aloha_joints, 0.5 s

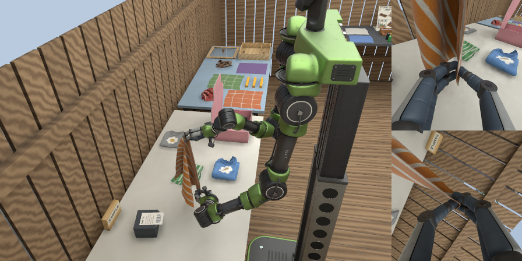R joints -45 5 121 -38 -102 -2, 540 41 450, 93 19 -31, 15 57 81, 0, tips 0 -4 145, 12 0 147, -12 4 147. L joints 12 1 62 69 -97 -17, 482 82 138, 58 -74 -34, -79 -61 0, 0, tips 0 8 147, 12 -4 147, -12 -4 148. Torso joints 835. Base. Camera 152 1161 1299, 24 -79 -56, -97 -24 -7
[0.212, 0.026, 1.076, 1.207, -1.692, -0.300, 0.00, 0.000, 0.008, 0.147, 0.012, -0.004, 0.147, -0.012, -0.004, 0.148, -0.784, 0.080, 2.118, -0.656, -1.787, -0.031, 0.00, 0.000, -0.004, 0.145, 0.012, 0.000, 0.147, -0.012, 0.004, 0.147, 0.835, 0.000, 0.000, 0.000]

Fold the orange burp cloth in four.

[0.214, 0.024, 1.080, 1.204, -1.693, -0.301, 0.00, 0.000, -0.020, 0.130, 0.012, 0.018, 0.136, -0.012, 0.019, 0.136, -0.784, 0.080, 2.119, -0.656, -1.788, -0.033, 0.00, 0.000, 0.021, 0.129, 0.012, -0.020, 0.135, -0.012, -0.017, 0.136, 0.835, 0.000, 0.000, 0.000]
